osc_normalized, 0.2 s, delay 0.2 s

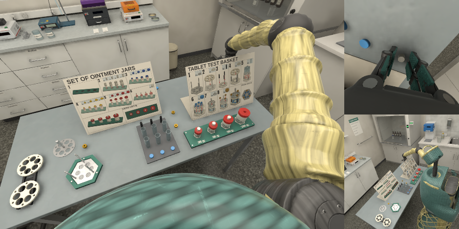R 832 -687 905, -15 -2 -99, 14 -99 0, 34. Base. Head -20 51. Camera 122 -27 1601, 59 -21 -78, -34 -94 0

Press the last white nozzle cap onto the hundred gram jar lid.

[0.000, 0.000, 0.000, 0.000, 0.000, 0.000, 1.00, 0.000, 0.000, 0.000, 0.000, 0.000]
